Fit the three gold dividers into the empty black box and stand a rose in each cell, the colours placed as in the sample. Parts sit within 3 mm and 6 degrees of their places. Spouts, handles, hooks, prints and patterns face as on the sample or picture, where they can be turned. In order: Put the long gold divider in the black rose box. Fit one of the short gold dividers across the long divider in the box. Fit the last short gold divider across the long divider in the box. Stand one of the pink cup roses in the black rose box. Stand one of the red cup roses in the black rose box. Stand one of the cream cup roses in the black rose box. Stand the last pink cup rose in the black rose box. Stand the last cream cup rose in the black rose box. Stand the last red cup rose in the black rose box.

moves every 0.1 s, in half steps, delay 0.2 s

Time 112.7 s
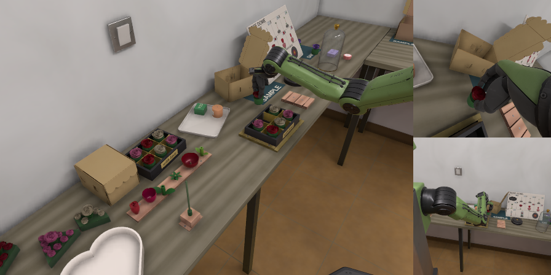C539 R544657516500600503485497599031t515524624i524571625m506569625r490541561e612630455

R511466407499490498500t500501500r500500502
R517480410496490498500r500499502
R515502429496492498500r500500502
R507520455496494498500t500501500
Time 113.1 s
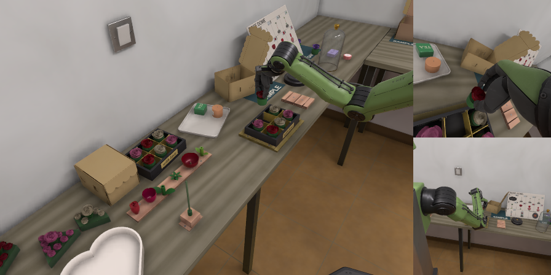C539 R546648497500600504478496597032t515524624i524571625m506569625r490541562e616635451

R502520479r500500501
Rr500500501
hold
Rr500500501
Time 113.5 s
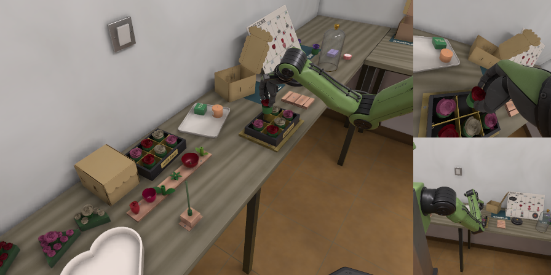C539 R548650489500600502474499597032t515523624i524571625m506569625r490541563e618638448

R499502498500498500500
R499518498
R499538498500496500500
R500550500498496501500
R500552500498496501500
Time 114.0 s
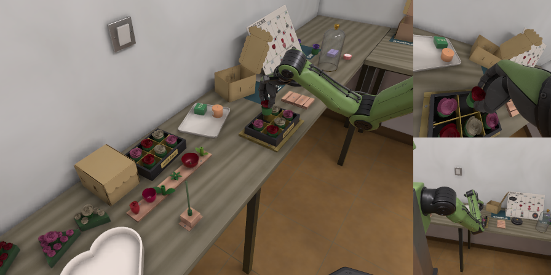C539 R548653488500600501473499596032t515523624i524571625m506569625r490541564e619639447

R500544500
R500534500498498501500
R500518500
hold
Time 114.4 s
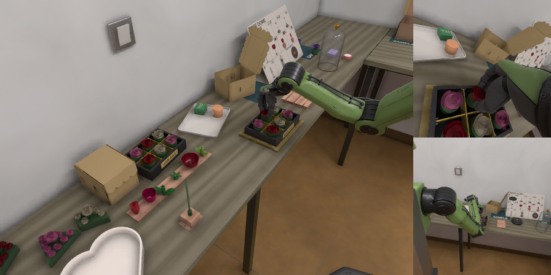C539 R548663489500600500470500596032t515523624i524571625m506569625r490541565e622642444

hold
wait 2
Rt500501500i500501500m499500500
Rt500497500i500504500m500504500r500500501
Rt500493500i500507500m500508500
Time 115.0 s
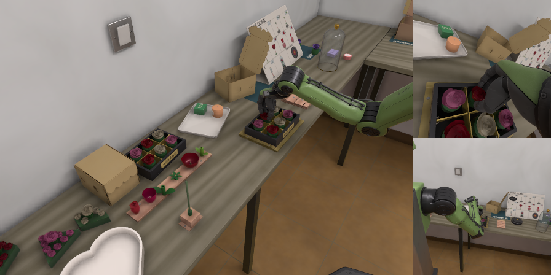C539 R548665488500600500470500595032t515523624i524571625m506569625r490541565e622642444

Rt500492500i500507500m500509500
hold
Rm500503500
hold
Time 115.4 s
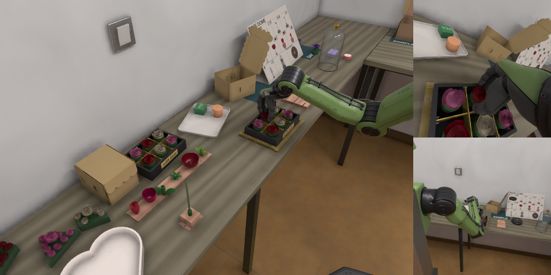C539 R548665488500600500470500595048t515515625i524578625m506578626r490541565e622642444

hold
R499488498
R502468499502502499500
R503448498
R504432495504500499500
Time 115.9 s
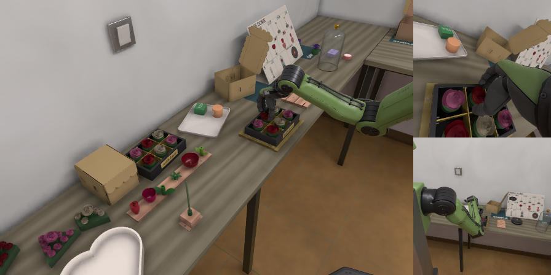C539 R548662488500600501471499596050t515514625i524579625m506579626r490541565e622641445

R506428488506500501500
R513430478506498501500
R517442472506498501500
R516456475
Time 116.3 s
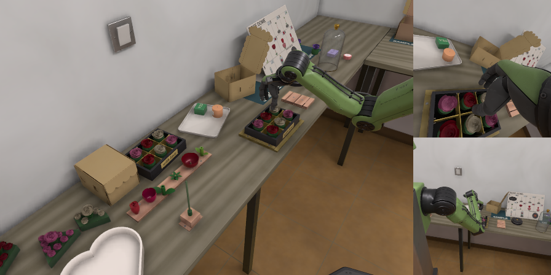C539 R549647486499600505471496595050t515514625i524579625m506579626r490541565e619638448

R512472483501500502500
R504488492
hold
hold
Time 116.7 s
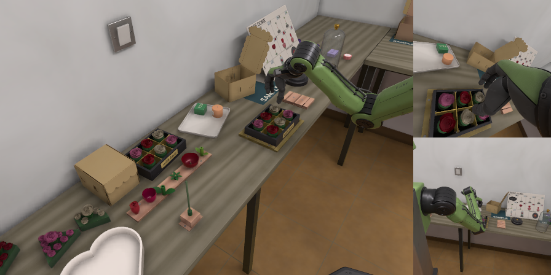C539 R552640482498600506470493595050t515514625i524579625m506579626r490541565e619638449

hold
hold
hold
hold
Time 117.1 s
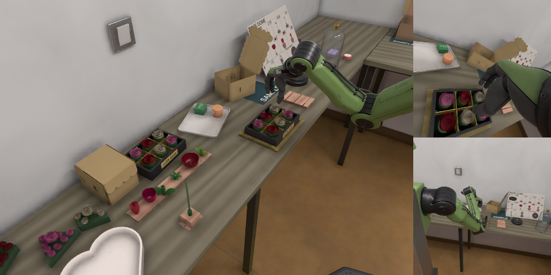C539 R552640482499600506470494595050t515514625i524579625m506579626r490541565e619638449

hold
hold
hold
hold
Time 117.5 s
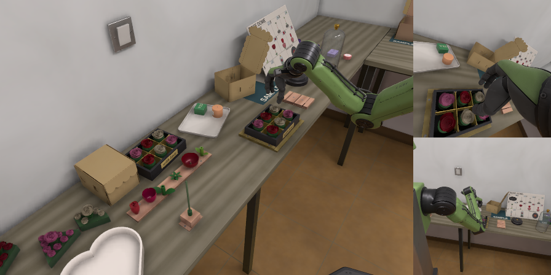C539 R552640482499600506470494595050t515514625i524579625m506579626r490541565e619638449

done
